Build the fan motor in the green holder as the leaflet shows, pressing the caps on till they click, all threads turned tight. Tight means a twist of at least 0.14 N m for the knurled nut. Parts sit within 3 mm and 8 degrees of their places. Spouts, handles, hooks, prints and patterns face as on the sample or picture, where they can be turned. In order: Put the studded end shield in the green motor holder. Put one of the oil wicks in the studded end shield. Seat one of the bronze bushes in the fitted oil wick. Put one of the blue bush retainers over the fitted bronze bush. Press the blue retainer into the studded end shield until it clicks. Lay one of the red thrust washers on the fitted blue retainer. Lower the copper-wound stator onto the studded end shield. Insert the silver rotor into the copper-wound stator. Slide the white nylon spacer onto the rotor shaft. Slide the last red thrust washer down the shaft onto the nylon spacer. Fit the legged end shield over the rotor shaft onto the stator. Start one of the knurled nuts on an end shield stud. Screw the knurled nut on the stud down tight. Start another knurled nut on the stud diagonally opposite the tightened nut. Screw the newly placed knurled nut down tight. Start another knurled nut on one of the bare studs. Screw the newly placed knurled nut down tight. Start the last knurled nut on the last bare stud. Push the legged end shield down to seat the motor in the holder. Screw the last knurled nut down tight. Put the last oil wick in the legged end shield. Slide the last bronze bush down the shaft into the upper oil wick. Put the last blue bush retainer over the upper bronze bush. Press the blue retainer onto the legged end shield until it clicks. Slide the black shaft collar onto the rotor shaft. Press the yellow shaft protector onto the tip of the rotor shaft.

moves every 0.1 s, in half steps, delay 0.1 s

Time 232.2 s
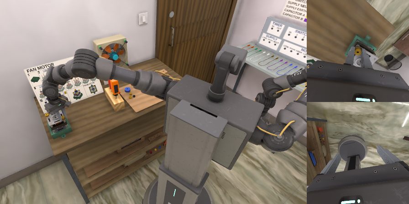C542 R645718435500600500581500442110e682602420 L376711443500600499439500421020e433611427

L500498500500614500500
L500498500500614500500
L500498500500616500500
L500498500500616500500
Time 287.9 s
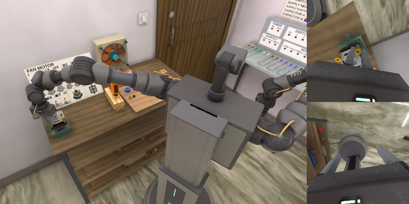C542 R645718435500600500581500442110e683602420 L361711433500600500401500517020e427622431

L500500500498606501500
L500500500500608500500
L500500500500608500500
L502500499500608500500
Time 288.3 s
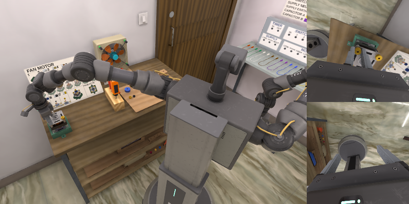C542 R645718435500600500581500442110e683602420 L361711433500600500441500581020e428619433

L502500499498606501500e501494506
L502500499498588501500
L502500499500568500500
L502500499500560500500e500500500
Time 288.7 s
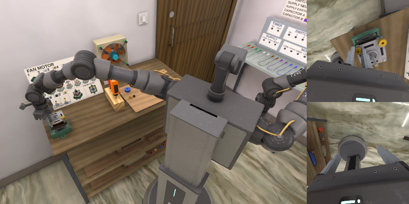C542 R645718435500600500581500442110e683602420 L361711433500600500511500599020e428617435

L502500499500558500500
L502500499500558500500e499502498
L502500499500558500500
L502500499500558500500e497502499
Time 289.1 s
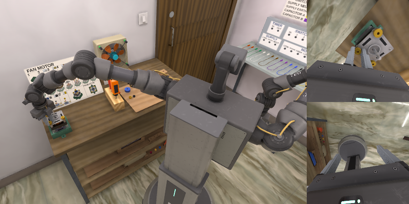C542 R645718435500600500581500442110e683602420 L361711433500600500551500586020e429617435

L500500500500554500500
L498500501500542500500e499502498
L501500502500528500500
L500500500500520500500
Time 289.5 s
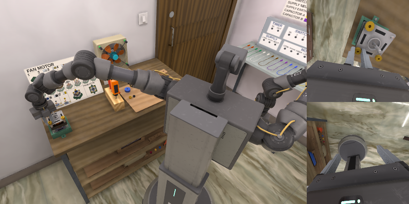C542 R645718435500600500581500442110e683602420 L361711433500600500575500566019e428617435

L500500500500518500500
L500500500500520500500
L500500500500524500500e501500497
L500500500500536500500
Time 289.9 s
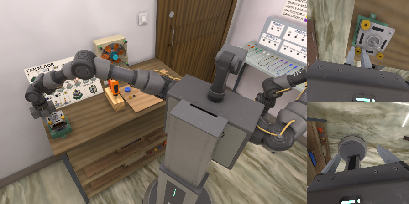C542 R645718435500600500581500442110e683602420 L361711433500600500583500555019e428617435

L500500500500548500500
L500500500500496500500
hold
hold
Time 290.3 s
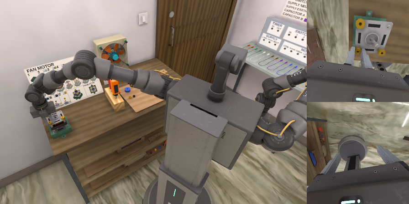C542 R645718435500600500581500442110e683602420 L361711433500600500587500550019e428617435

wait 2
L500500500500498500511
L500498500
L500488500
L500474500500496500500
L502444504500488500500
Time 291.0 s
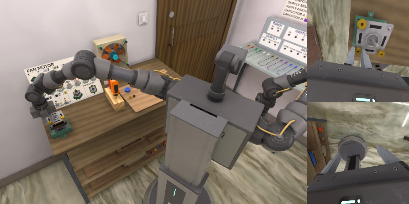C542 R645718435500600500581500442110e683602420 L361711433500600500586500550019e429616436

L503416507500478500500
L507402519501472502500
L513410540501468502500
L518438569500468500500
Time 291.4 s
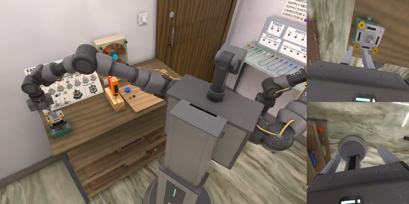C542 R645718435500600500581500442110e683602420 L362695436500600500578500563030e433607438

L523456589499466498509e520464532
L533472602499464498500
L543480603502464499500
L551486600502464499500
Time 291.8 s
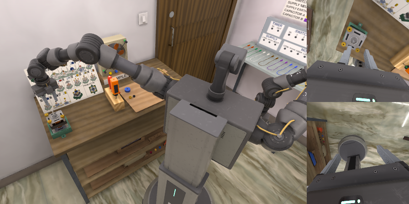C542 R645718435500600500581500442110e682602420 L368686455500600500559500580039e437600445

L555492600502462499500
L559498598500464500500
L562500597500464500500
L567500592502464499500
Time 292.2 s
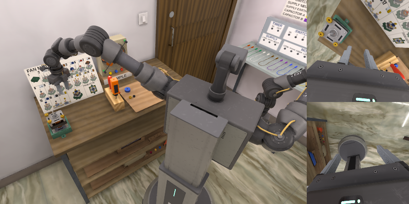C542 R645718435500600500581500442110e683602420 L378685473500600500539500592039e440596449

L571498588502464499500
L578498584502462499500
L581498581499462498500
L584498577499464498500
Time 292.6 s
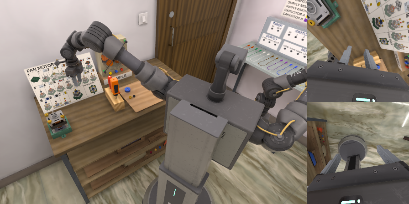C542 R645718435500600500581500442110e683602420 L395684494499600500510500599039e443592453

L588498575502464499500
L593496568502464499500
L597494562501462497500
L599496557501462497500
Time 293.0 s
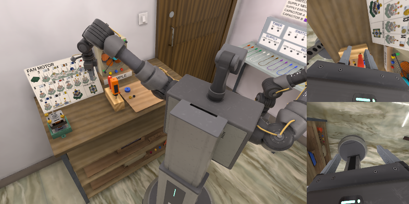C542 R645718435500600500581500442110e683602420 L411684507499600500487500599039e444591455

L599498554500462500500
L603500548499464498500
L608502544501464497500
L610508536501462497500
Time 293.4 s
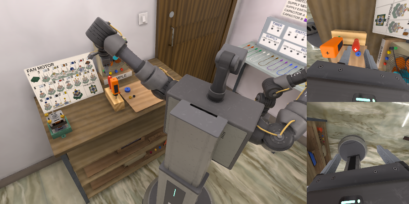C542 R645718435500600500581500442110e683602420 L432683519499600500462500592039e445591460

L608516526499462498500
L598528515500466500500
L585538506500470500500
L569552496501470497500
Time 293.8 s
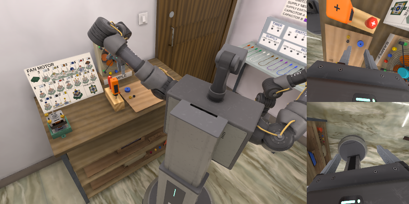C542 R645718435500600500581500442110e683602420 L456688524499600500437499578039e444595468

L552566488501470497500
L535582481499470498500
L520596477499468498500e479548530
L504600476500466500500
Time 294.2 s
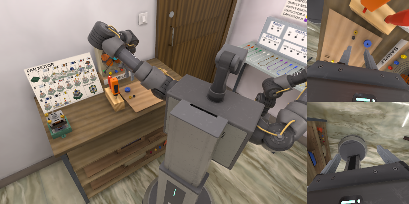C542 R645718435500600500581500442110e683602420 L466703522500600500422500562039e440604474

L491594478500470500500
L487576482500480500500
L487560486
L489540492
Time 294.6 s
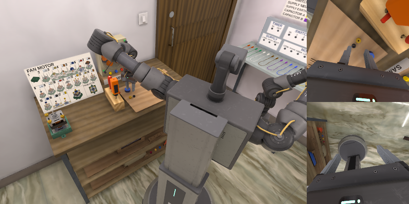C542 R645718435500600500581500442110e683602420 L465719518500600500412500548039e437612478

L494524496
L497510499
hold
L500500500
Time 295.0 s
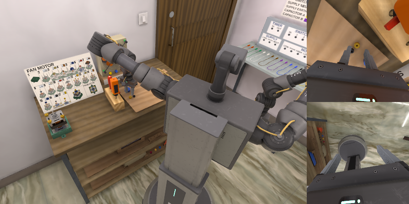C542 R645718435500600500581500442110e683602420 L463725517500600500412500547039e436615479

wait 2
L501506497
L502514495
L504524494
L505530496
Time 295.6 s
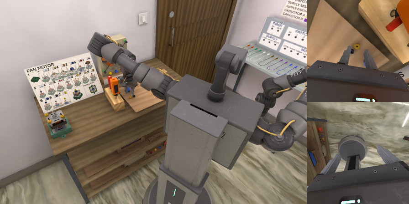C542 R645718435500600500581500442110e683602420 L463728516500600500412500547039e436617481

L501528497
L499522498
L500514500502502499500
L502510499
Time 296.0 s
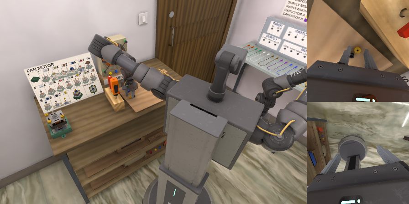C542 R645718435500600500581500442110e683602420 L464733516500600500412500547039e435620483

L502506499500500500500
L500502500
hold
hold
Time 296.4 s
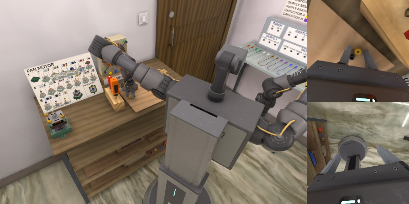C542 R645718435500600500581500442110e683602420 L464734516500600500412500548039e435620483

L499498498500500500471
hold
hold
hold
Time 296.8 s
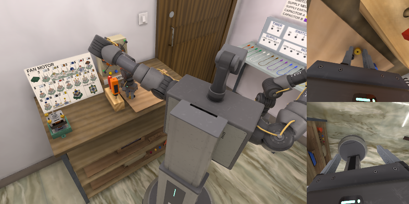C542 R645718435500600500581500442110e683602420 L464734516500600500412500548022e435620483

hold
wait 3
L500490500500498500500
L500474500500496500500
L498448501500488500500
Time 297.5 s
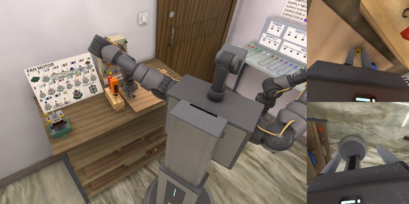C542 R645718435500600500581500442110e683602420 L464733516500600500412500547020e435620483

L496424500500480500500
L491404500500476500500
L485394501500472500500
L475390503500470500500
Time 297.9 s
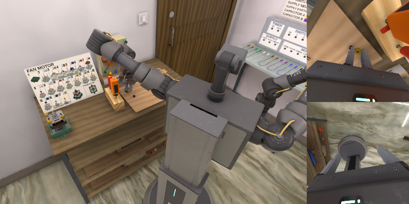C542 R645718435500600500581500442110e683602420 L462716516500600500406500534020e437610475

L468390507500470500500
L455394508500470500500
L443404505500470500500e518460454
L430420503500472500500e501488460
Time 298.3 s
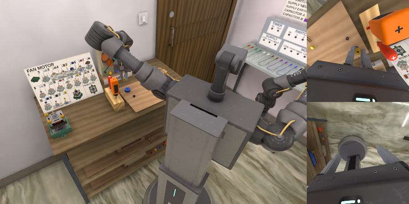C542 R645718435500600500581500442110e683602420 L453691517500600500400500510020e442595461

L421438498500472500500e496498469
L410460488500472500500
L401480479500472500500
L398498467500472500500
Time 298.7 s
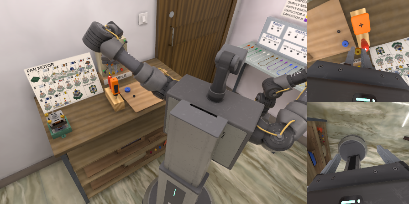C542 R645718435500600500581500442110e683602420 L437682516500600501400500492020e442595456

L397510457499470503500
L400520449499470503500
L401526443498470501500
L405530437500470500500
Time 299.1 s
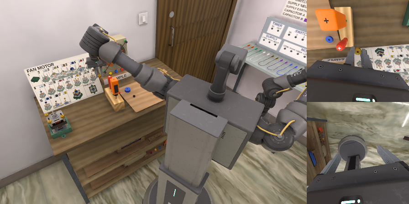C542 R645718435500600500581500442110e683602420 L416684507500600500404501471020e439597451

L410532433501470502500
L415534430499470503500
L420534427498470501500
L422534426498470501500
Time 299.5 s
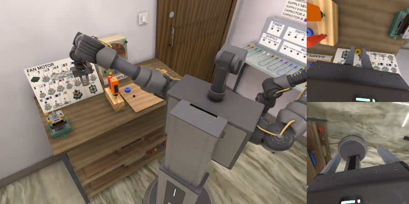C542 R645718435500600500581500442110e683602420 L396692491501600500414501448020e434605444

L422534422499470503500
L425534418499470503500
L426532416500470500500
L431530418500472500500
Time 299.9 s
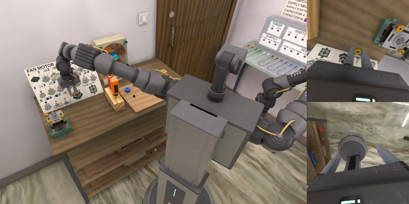C542 R645718435500600500581500442110e683602420 L380699474500600501428501431020e430612439

L436530422498474501500
L447526432499480503500
L460522444499486503500
L475518461
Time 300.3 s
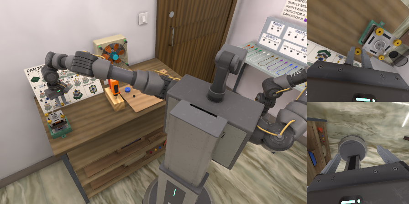C542 R645718435500600500581500442110e683602420 L369704461500600500438500421020e428618438

L484516477
L493512490500500500500
L496510497
hold
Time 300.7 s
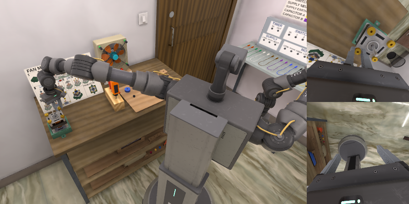C542 R645718435500600500581500442110e683602420 L366708457500600500440500420020e426623438

L500500500
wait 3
L500500500
L500502500
L498504501
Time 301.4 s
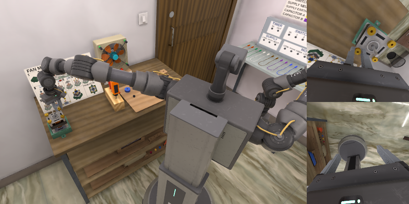C542 R645718435500600500581500442110e683602420 L366708457500600500440500420020e426623438

L498504501
L500504500
L502504499
L502506499
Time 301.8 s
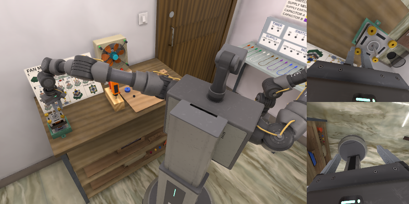C542 R645718435500600500581500442110e683602420 L366709457500600500440500420020e426623438

L500508500
L500510500
L500512500
L498502501500500500500
L500502500
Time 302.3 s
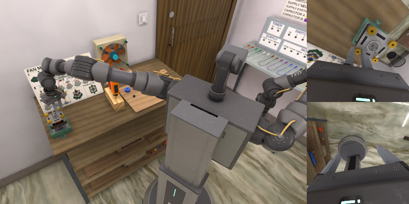C542 R645718435500600500581500442110e683602420 L366709457499600501440500420020e426624438

L500502500499500498500
hold
hold
hold
